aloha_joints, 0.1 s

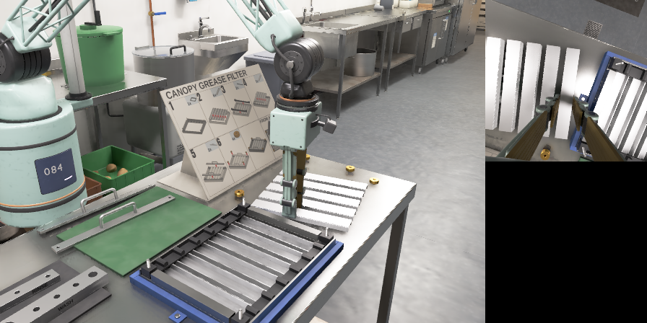R joints -11 50 88 0 42 -2, 893 160 903, 0 0 -100, 21 -98 0, 33. Torso joints 153. Base. Camera 1357 -640 1422, -56 73 -41, 79 61 0
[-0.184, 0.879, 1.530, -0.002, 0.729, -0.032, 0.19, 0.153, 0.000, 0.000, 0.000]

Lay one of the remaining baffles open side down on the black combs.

[-0.184, 0.875, 1.530, -0.001, 0.733, -0.032, 0.13, 0.153, 0.000, 0.000, 0.000]
